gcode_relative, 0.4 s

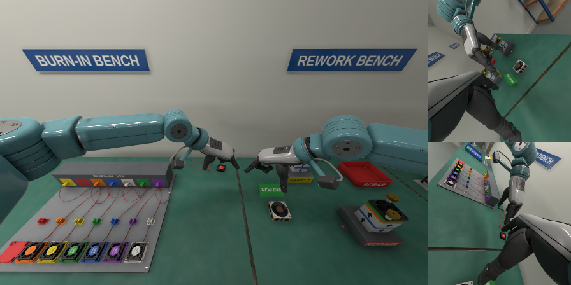R 457 -153 168, 3 3 -100, 58 82 4, 72, tips 15 -12 123, 15 105 124, 6 44 75. L 519 -27 154, 24 -7 -97, 0 100 -7, 69, tips 15 12 123, 15 -101 125, 6 -43 74. Base. Head 0 37. Camera 175 -1 517, 80 0 -60, 0 -100 0

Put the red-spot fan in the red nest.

T1 G91 G1 X0.0 Y0.0 Z0.0 A0.0 B0.0 C0.0 S71.7
T2 G91 G1 X0.0 Y0.0 Z0.0 A0.0 B0.0 C0.0 S69.5
M100 (base) 0.7 -23.7 0.0
